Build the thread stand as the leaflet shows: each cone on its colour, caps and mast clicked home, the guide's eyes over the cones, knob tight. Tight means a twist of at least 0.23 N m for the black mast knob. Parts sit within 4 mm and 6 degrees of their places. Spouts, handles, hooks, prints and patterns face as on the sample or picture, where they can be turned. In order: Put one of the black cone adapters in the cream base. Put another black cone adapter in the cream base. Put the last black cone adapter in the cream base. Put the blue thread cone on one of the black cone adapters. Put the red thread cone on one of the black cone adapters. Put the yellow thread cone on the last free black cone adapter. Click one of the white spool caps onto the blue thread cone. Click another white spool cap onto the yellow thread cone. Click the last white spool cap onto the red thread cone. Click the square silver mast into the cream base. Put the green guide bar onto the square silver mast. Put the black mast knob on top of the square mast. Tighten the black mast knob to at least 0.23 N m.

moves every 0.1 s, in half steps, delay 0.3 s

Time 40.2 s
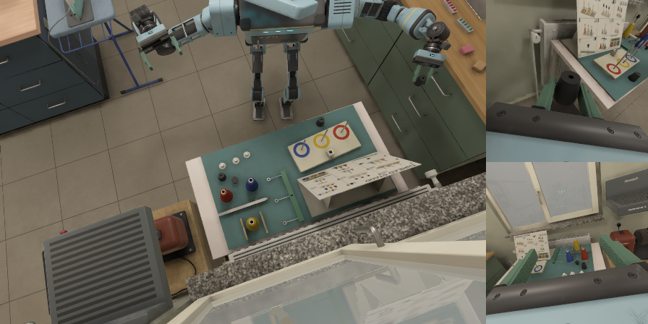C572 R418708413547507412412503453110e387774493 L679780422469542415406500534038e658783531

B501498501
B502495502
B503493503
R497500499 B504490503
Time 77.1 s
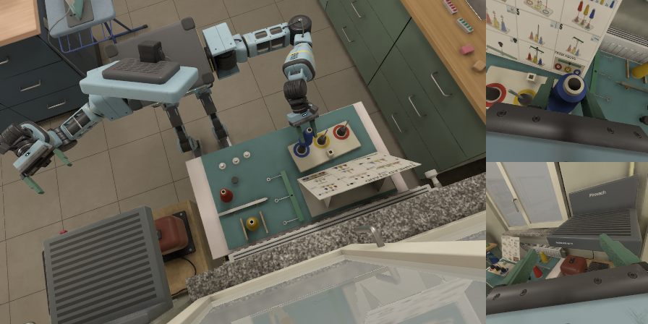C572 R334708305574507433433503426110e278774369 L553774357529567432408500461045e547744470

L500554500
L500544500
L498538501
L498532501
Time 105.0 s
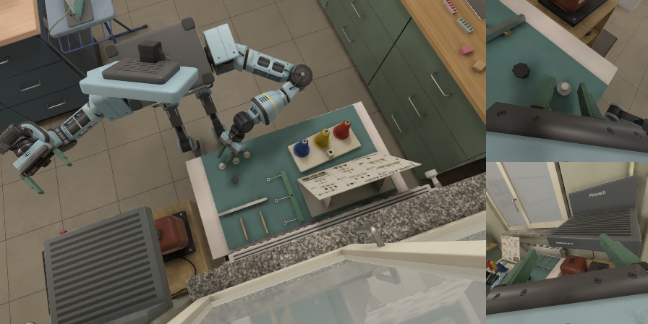C572 R334708305574507433433503426110e278774369 L457805347450567445426500567040e545763425

hold
L499502498500500500486
L497518492
L491536486
L488542485
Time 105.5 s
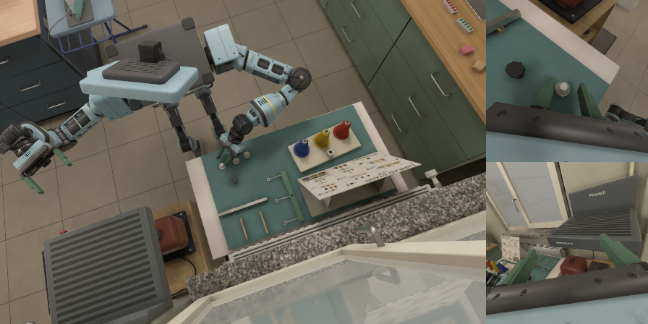C572 R334708305574507433433503426110e278774369 L456808346449567445427500568040e544766423

L491536486
L493522492
hold
hold
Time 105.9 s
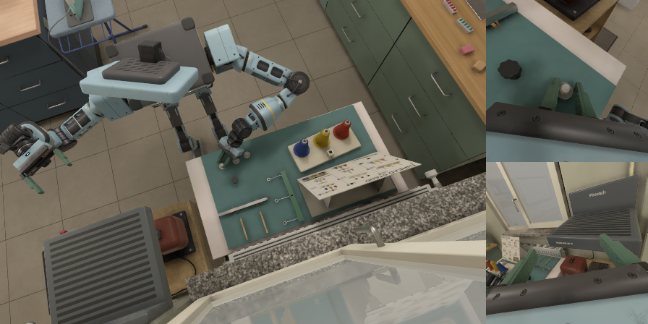C572 R334708305574507433433503426110e278774369 L454815344449567445427500568026e542771420

L503500501500500500474
hold
L500500500
hold
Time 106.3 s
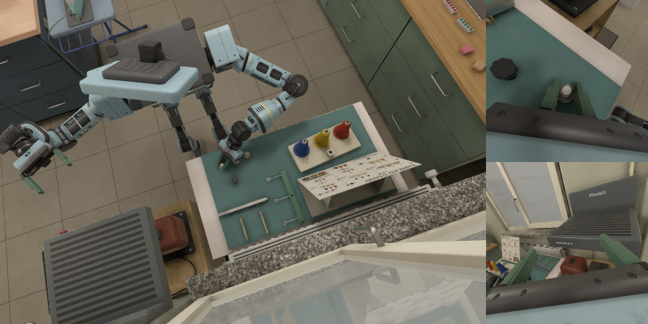C572 R334708305574507433433503426110e278774369 L453817343449567445427500568026e542771420

hold
hold
L504474501500496500500e506482498
L513448502500492500500
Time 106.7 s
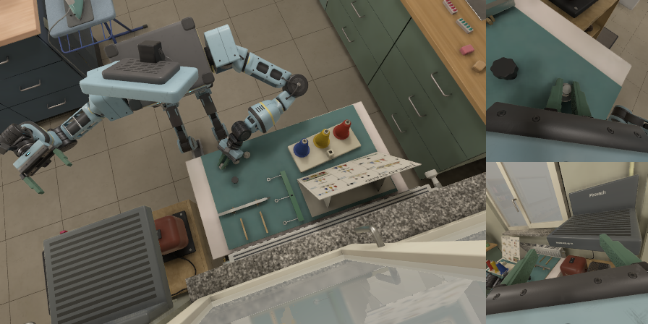C572 R334708305574507433433503426110e278774369 L453817343449567445427500568015e542771420

L538436506500484500500
L565436509500476500500
L584442511500470500500
L591452511500466500500e521458567
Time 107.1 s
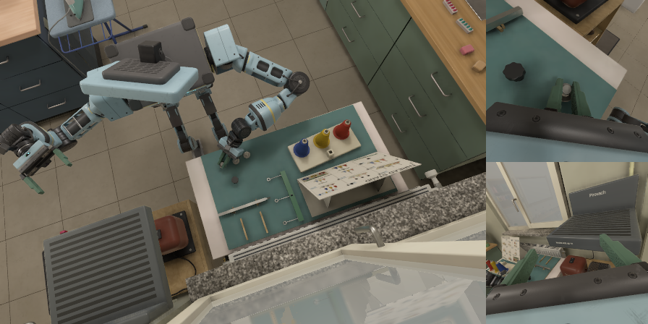C572 R334708305574507433433503426110e278774369 L457808343453567442422500563015e544766422

L591460511500466500500
L588466509500464500500
L584468511500464500500
L584470511502464499500
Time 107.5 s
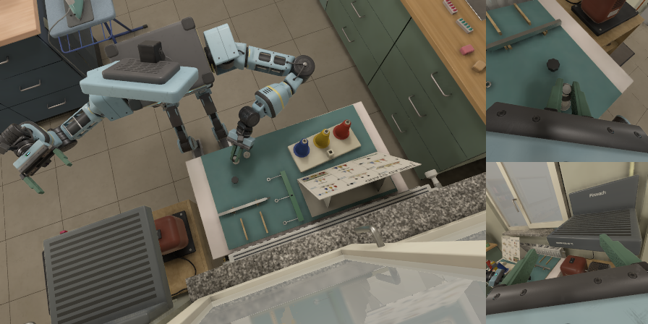C572 R334708305574507433433503426110e278774369 L474797346466567433411500545015e548760433

L582470511502464499500
L581470512500464500500
L581470512500466500500
L582470511500466500500
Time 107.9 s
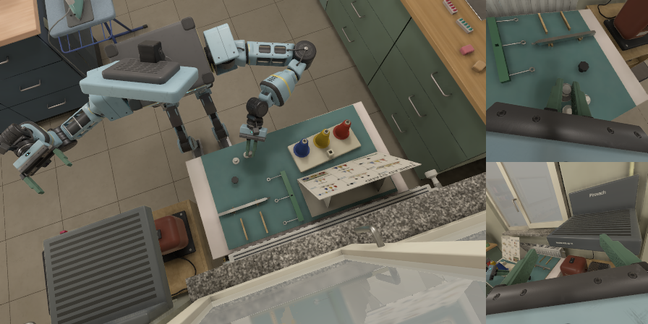C572 R334708305574507433433503426110e278774369 L492790348485567427402500520015e550754446

L583470513499464498500
L583470513499464498500
L586470514500464500500
L588468516500464500500
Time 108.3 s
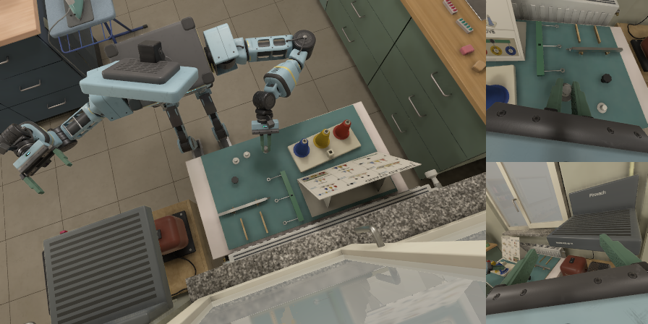C572 R334708305574507433433503426110e278774369 L510784351504567426400500494015e550750456

L593466516500464500500
L598466519500466500500
L598472519500468500500
L591482517500472500500
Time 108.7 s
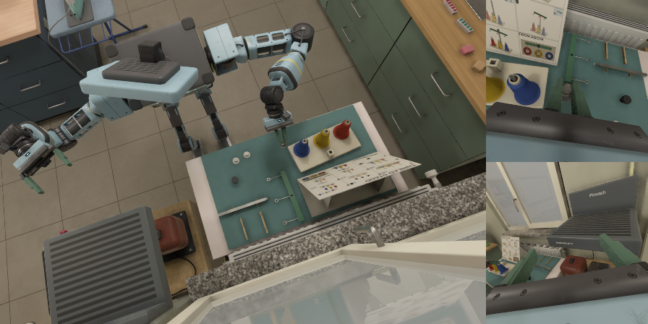C572 R334708305574507433433503426110e278774369 L532776355527567431407500464015e549746463

L563504512500482500500
L537522508501492497500
L516520503
L504506501500498500500
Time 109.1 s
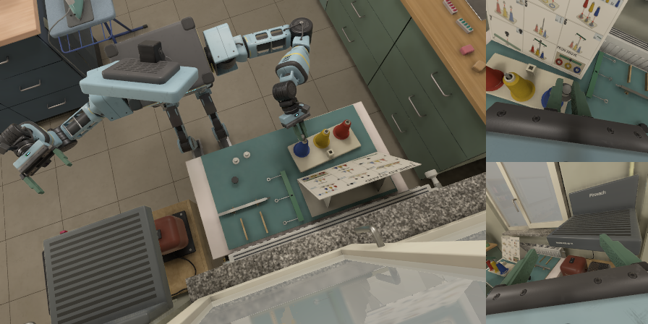C572 R334708305574507433433503426110e278774369 L549772359539567437415499447015e548744467

hold
hold
hold
L500504500
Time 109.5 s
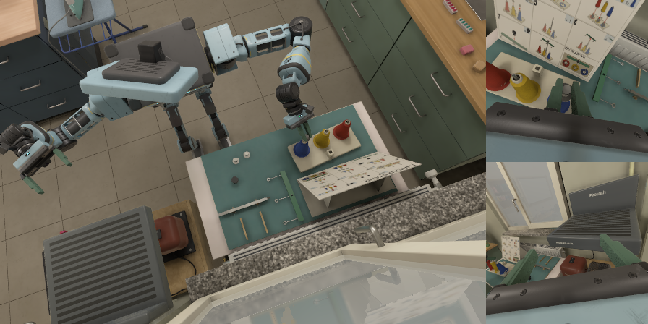C572 R334708305574507433433503426110e278774369 L552775359541567438417500445015e547744468

L499510498
L499512498497500499500
L500512500
L501512502500500500500
L500512500
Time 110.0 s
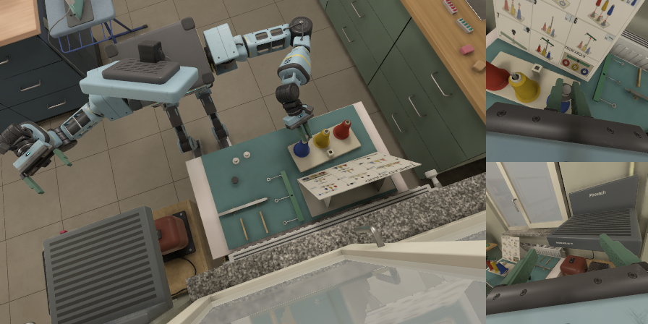C572 R334708305574507433433503426110e278774369 L552776359541567438417500445015e547744468

L500512500
L500512500
L500510500
L500510500
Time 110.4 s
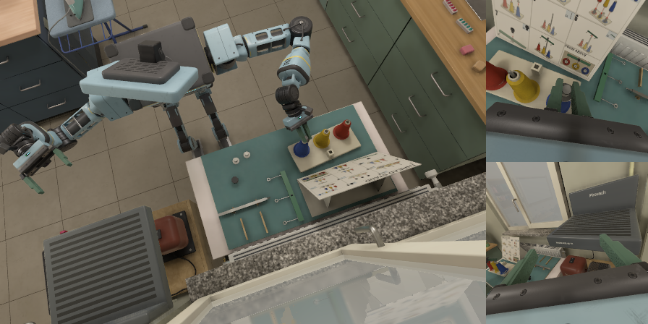C572 R334708305574507433433503426110e278774369 L552779359541566438417500445015e547744468

L500512500
L500512500
L500512500
L500516500
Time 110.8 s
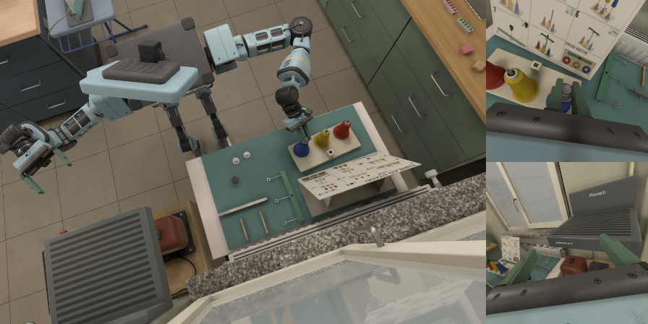C572 R334708305574507433433503426110e278774369 L552781359541566438417500445015e547745468

L500520500
L500526500
L500530500
L500536500
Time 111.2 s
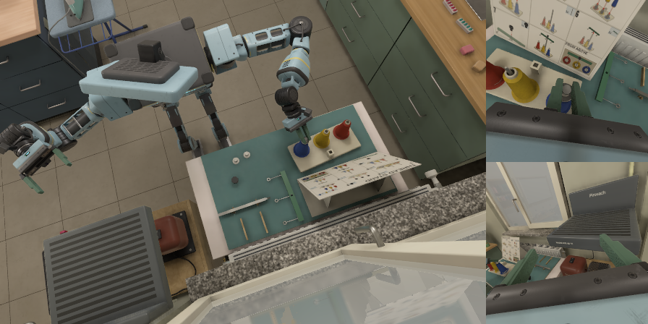C572 R334708305574507433433503426110e278774369 L552782359542565437417500445015e547745469

L500540500
L500544500
L503504497500500500500
hold
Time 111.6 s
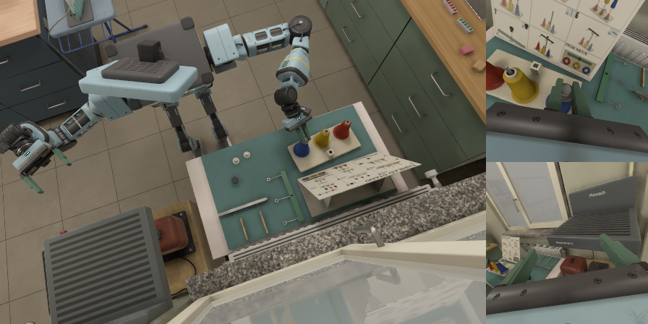C572 R334708306574507433433503426110e278774369 L552782359543564436417500445015e547744469

L503504497
hold
hold
hold
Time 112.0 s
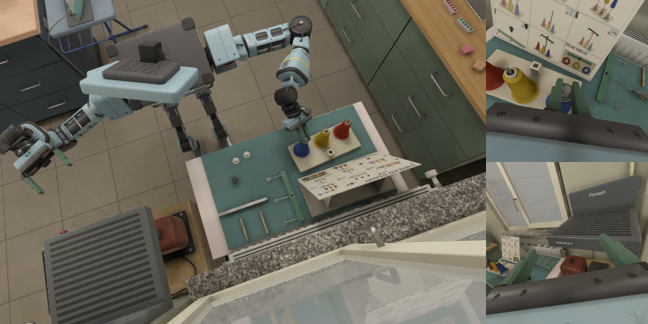C572 R334708305574507433433503426110e278774369 L552782359543564436416500445015e547744469

L503500497
L503498497
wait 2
L503496497
L503494497
hold
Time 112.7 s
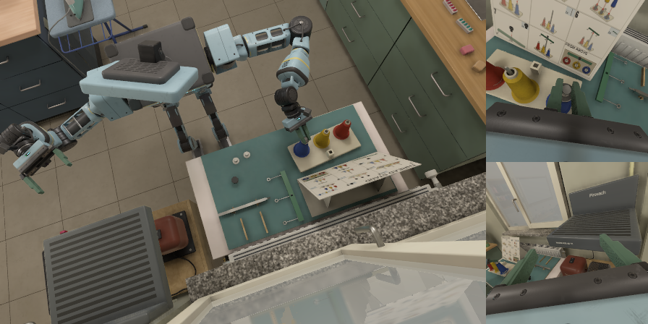C572 R334708305574507433433503426110e278774369 L552782359542564436416501445015e547744469

hold
L500500500500500500500
hold
hold
hold
L500500500500500500520
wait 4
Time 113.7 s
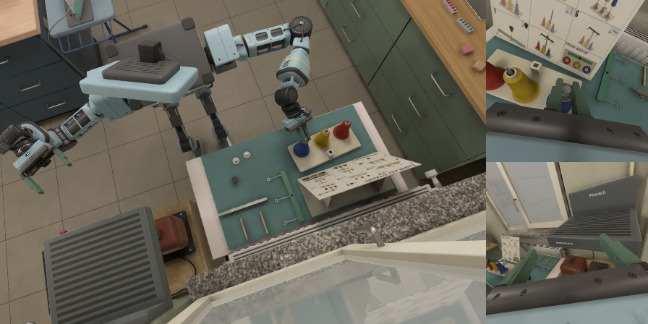C572 R334708305574507433433503426110e278774369 L552782359542565437416501445024e547745469

hold
L487476507497504499500
L469458513497510499500
L439470509500520500500
L417498499502530499505
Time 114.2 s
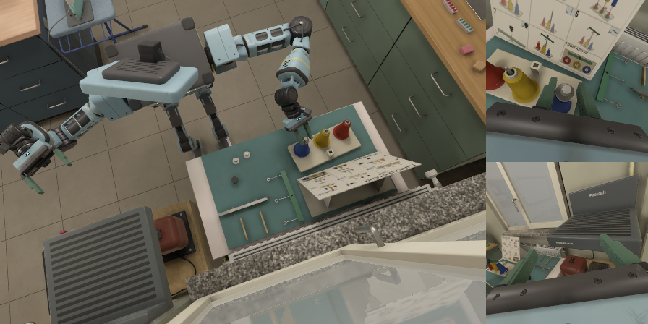C572 R334708305574507433433503426110e278774369 L552782359542565437416501445035e547744469

L414516492502536499500
L420524490503538501500
L425526490503538501500
L427528492502538499500
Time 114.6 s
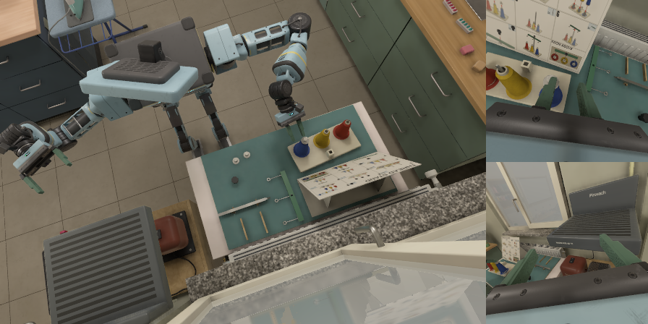C572 R334708305574507433433503426110e278774369 L538777360531564430408502461040e546743472

L431528490502538499500
L433526490502538499500
L433524492504536501500
L436524493504536501500
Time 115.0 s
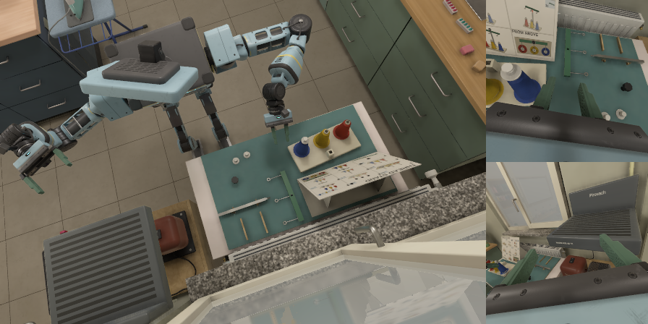C572 R334708305574507433433503426110e278774369 L524782358513565425401502485040e547744470

L434526493502538499500
L434526493502538499500
L434526493502536499500
L432528494503536501500
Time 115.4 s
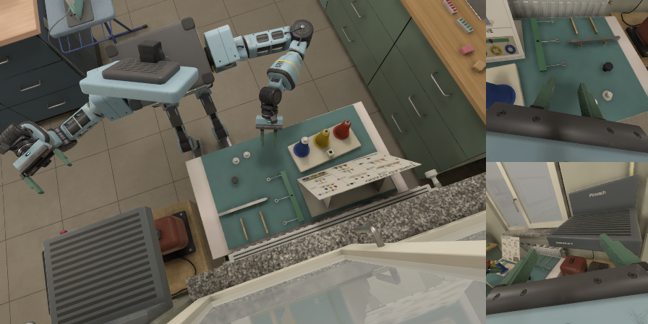C572 R334708305574507433433503426110e278774369 L509787356492567426401502513040e548747466

L428530494503538501500e505522454
L427532492502538499500
L425536490502536499500
L426542490504532499500
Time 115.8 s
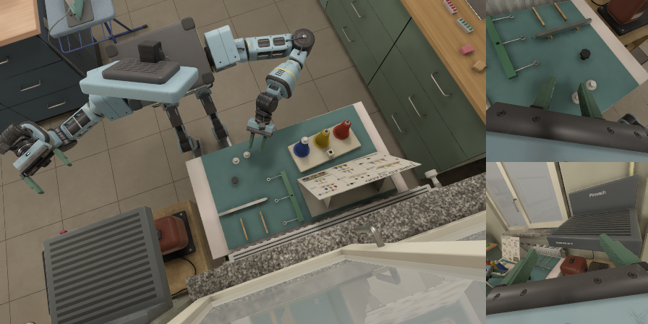C572 R334708305574507433433503426110e278774369 L492794355470569434410502543040e549753455

L441542489502524499500
L462538488500514500500
L481524494
hold
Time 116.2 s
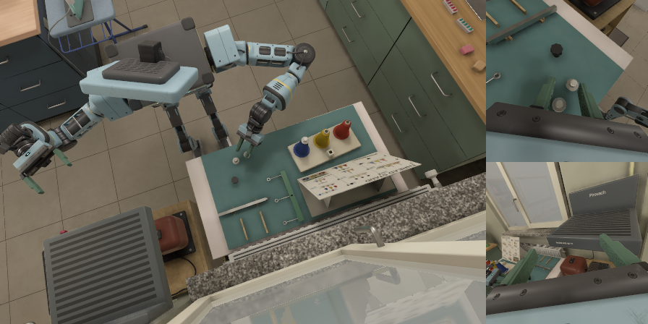C572 R334708305574507433433503426110e278774369 L476803352455570445424501565040e549761442

hold
hold
L495522498502500499485
L490542495503500501500
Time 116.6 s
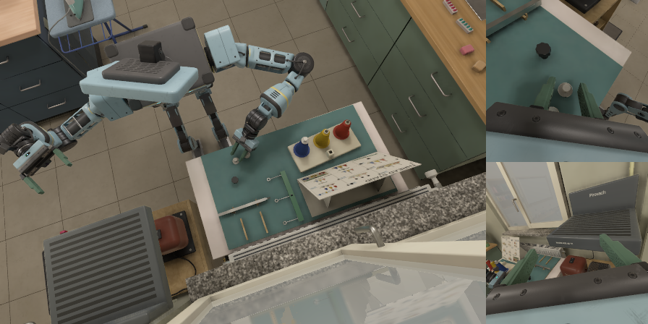C572 R334708305574507433433503426110e278774369 L473807351452570447426501568040e548763440

L487546492503502501500
L488538489
L494522494502500499500
L497508499
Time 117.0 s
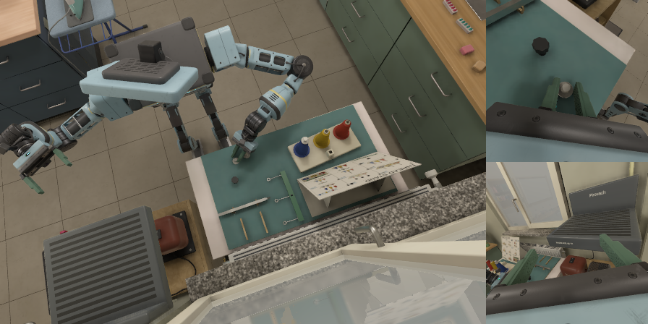C572 R334708305574507433433503426110e278774369 L471814350452570448427500568025e547767438

L500500500
L500500500500500500475
hold
hold
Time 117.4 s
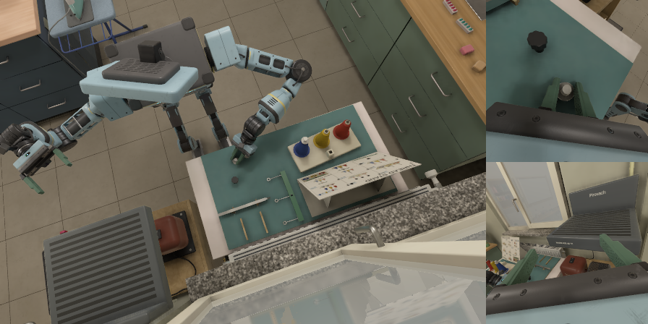C572 R334708305574507433433503426110e278774369 L470817349452571449427500568025e546769436

hold
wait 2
L504472501500498500500
L511442500500492500500e508470506
L524420502500484500500e512460515
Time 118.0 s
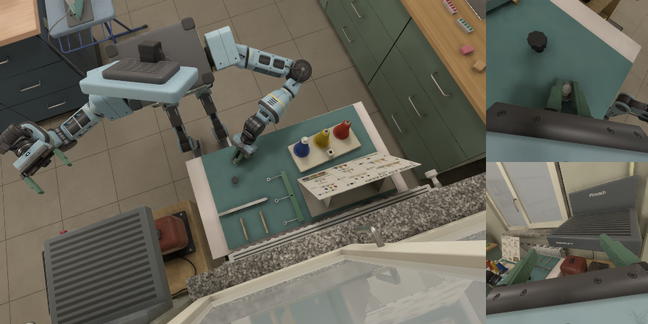C572 R334708305574507433433503426110e278774369 L470817349452571449427500568015e546769436

L540412505500476500500e515454531
L556410508500470500500
L564412507500466500500
L568418508500464500500
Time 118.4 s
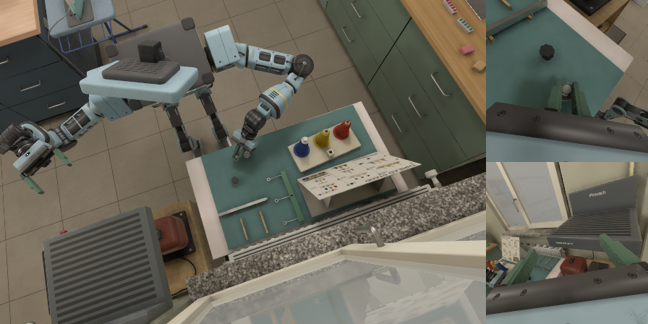C572 R334708305574507433433503426110e278774369 L474803350457571444421500561015e548764438

L569424510500464500500
L572432511500464500500
L576442511500462500500
L581452512502462499500
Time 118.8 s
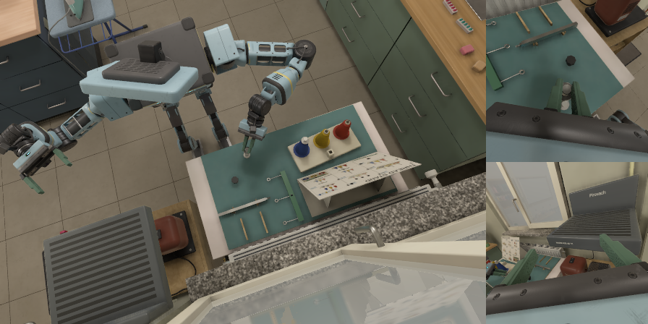C572 R334708305574507433433503426110e278774369 L490783352474571434407500536015e550752450

L585460513502464499500
L588468514499464498500
L590478515499462498500
L593488516500462500500
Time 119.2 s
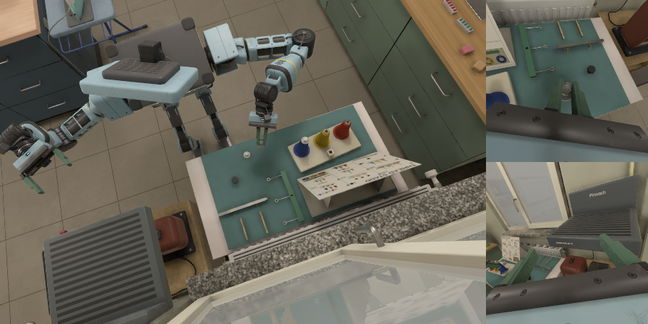C572 R334708305574507433433503426110e278774369 L507771355494571430400499509015e549747458

L595494517500462500500
L596498519500464500500
L598500521500464500500
L601500522500462500500
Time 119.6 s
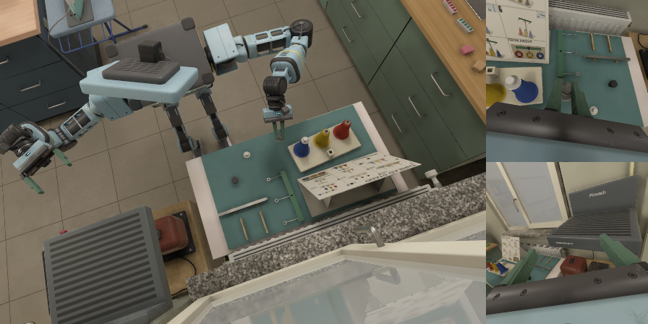C572 R334708305574507433433503426110e278774369 L525768358511571430401500484015e548744465

L605500522501462497500
L607500522501464497500
L608504524500466500500
L606510524500468500500
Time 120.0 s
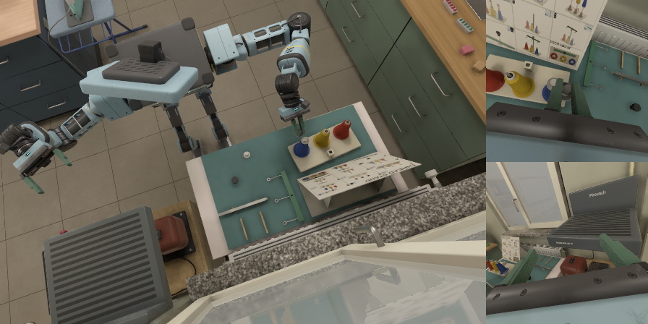C572 R334708305574507433433503426110e278774369 L546768363530571436410499457015e546742472

L596516521499474498500e501504504
L567528515499482498500e501508502
L537534508500490500500
L514524504
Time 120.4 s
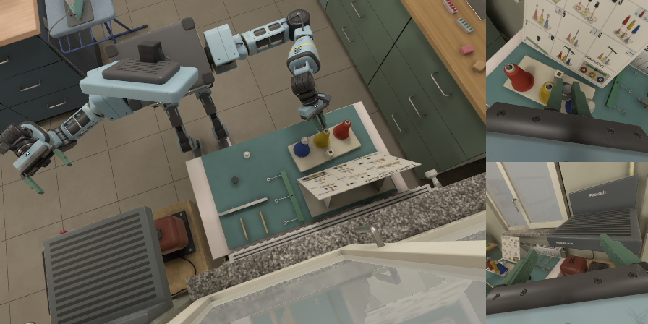C572 R334708305574507433433503426110e278774369 L572770369546571447424500435015e545741474

hold
hold
hold
L498504501
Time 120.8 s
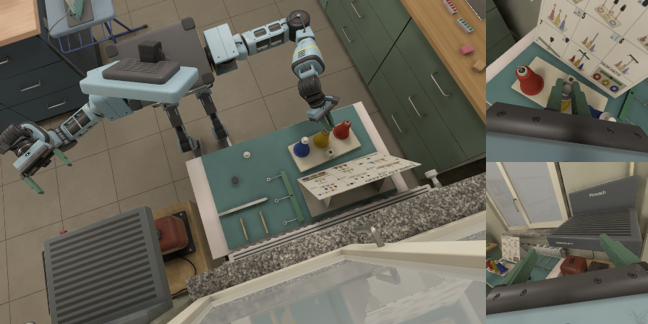C572 R334708305574507433433503426110e278774369 L577775370548571449427500432015e545742475

L498508501
L498510501
L498510501
L498512501
L500512500
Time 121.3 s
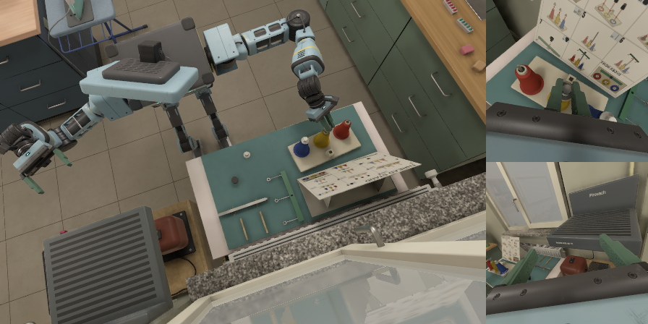C572 R334708305574507433433503426110e278774369 L577776370548571449427500432015e545742475

L500512500
L500512500
L500510500
L500510500
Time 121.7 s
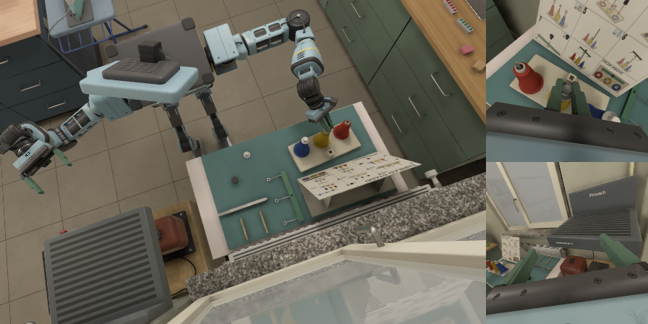C572 R334708305574507433433503426110e278774369 L577778370548571449427500432015e545742475

L500512500
L500512500
L500512500
L500514500
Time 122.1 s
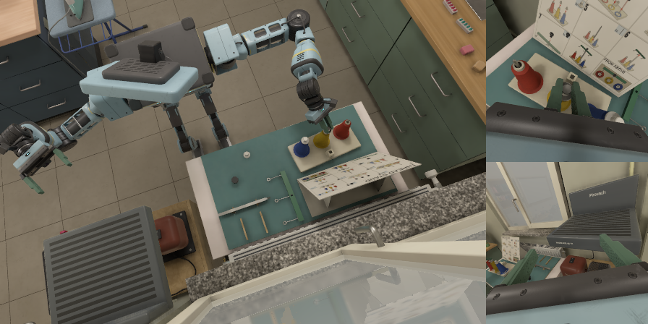C572 R334708305574507433433503426110e278774369 L577780370548571449427500432015e545742475

L500518500
L500524500
L500528500
L500534500
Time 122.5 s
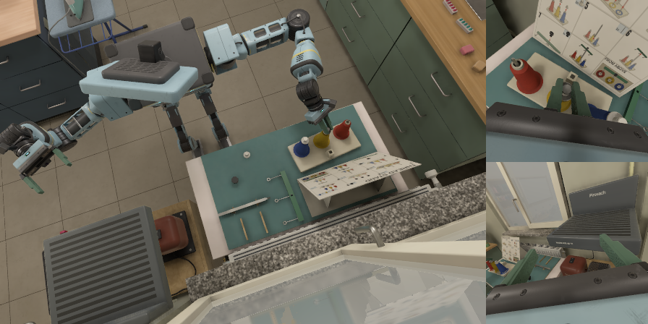C572 R334708305574507433433503426110e278774369 L577782370549570448427500432015e545742475

L500538500
L500542500
L499546498
L504504499500500500500
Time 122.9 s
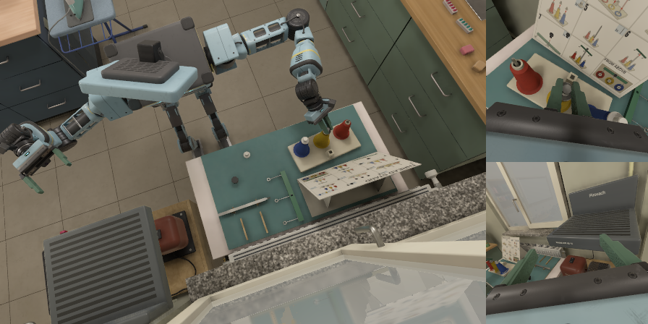C572 R334708305574507433433503426110e278774369 L577782370550569447427500432015e545741476

hold
hold
hold
hold
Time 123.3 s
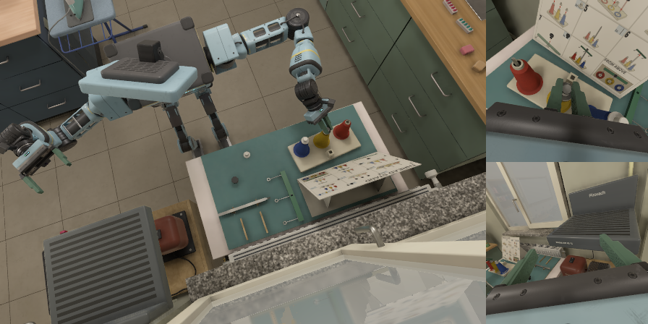C572 R334708305574507433433503426110e278774369 L577782370550568447427500432015e545741476

hold
L503500497
L503498497
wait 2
L504496499
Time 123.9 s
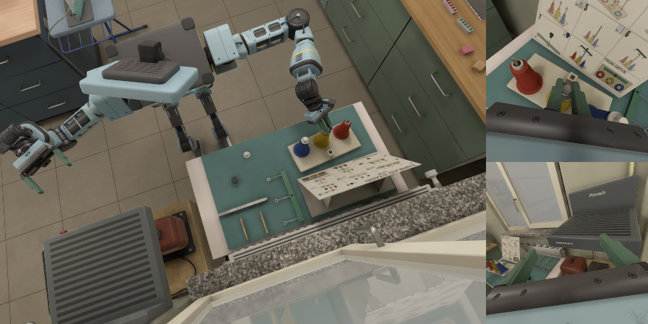C572 R334708305574507433433503426110e278774369 L577782370550569447427500432015e545741476

L504494499
hold
hold
L500500500500500500500
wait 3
L500500500499500498520
hold
hold
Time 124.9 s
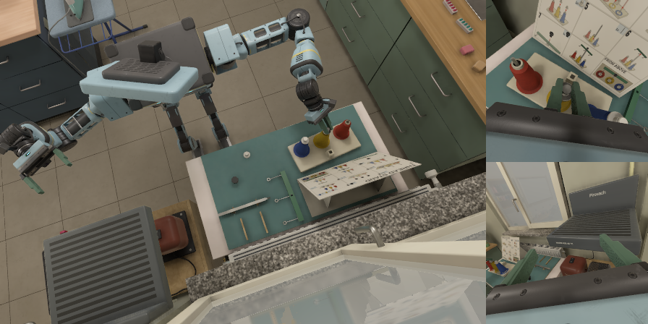C572 R334708305574507433433503426110e278774369 L577782370549570448427500432015e545741476

hold
hold
hold
L489474506499504498500
